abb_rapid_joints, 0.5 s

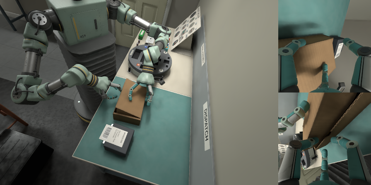R joints 49 39 -48 123 -137 83 -1, 475 -50 91, 30 66 -69, -59 -44 -68, 39, tips 0 -27 146, 24 14 147, -24 14 147. L joints 78 32 -80 99 -132 61 39, 618 14 116, 48 -54 -69, 79 -7 60, 108, tips 0 63 147, 53 -34 147, -53 -29 147. Torso joints 359. Base. Camera 863 -299 710, -40 45 -80, 63 76 11
T_ROB_R: MoveAbsJ [49.0,39.0,-47.8,123.5,-136.6,83.1,-1.3], vmax, fine, tool0;
T_ROB_R: g_MoveTo 39.2;
T_ROB_R: Set_thumb [0.0,-26.8,145.5];
T_ROB_R: Set_index [24.4,13.9,146.7];
T_ROB_R: Set_middle [-24.2,14.2,146.8];
T_ROB_L: MoveAbsJ [78.2,31.6,-79.6,99.1,-132.1,60.9,39.4], vmax, fine, tool0;
T_ROB_L: g_MoveTo 107.9;
T_ROB_L: Set_thumb [0.0,62.8,147.1];
T_ROB_L: Set_index [52.6,-34.0,146.8];
T_ROB_L: Set_middle [-53.1,-28.8,146.6];
Set_torso [358.8];
Set_base [0.0,0.0,0.0];

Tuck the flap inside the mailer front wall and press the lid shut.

T_ROB_R: MoveAbsJ [49.1,40.3,-47.2,125.4,-136.0,83.9,-0.6], vmax, fine, tool0;
T_ROB_R: g_MoveTo 28.4;
T_ROB_R: Set_thumb [0.0,-20.0,147.0];
T_ROB_R: Set_index [20.4,11.9,146.7];
T_ROB_R: Set_middle [-19.7,11.2,146.8];
T_ROB_L: MoveAbsJ [79.1,30.5,-81.4,99.5,-135.0,62.9,40.3], vmax, fine, tool0;
T_ROB_L: g_MoveTo 111.0;
T_ROB_L: Set_thumb [0.0,62.9,147.0];
T_ROB_L: Set_index [50.9,-32.3,146.8];
T_ROB_L: Set_middle [-55.1,-40.1,146.2];
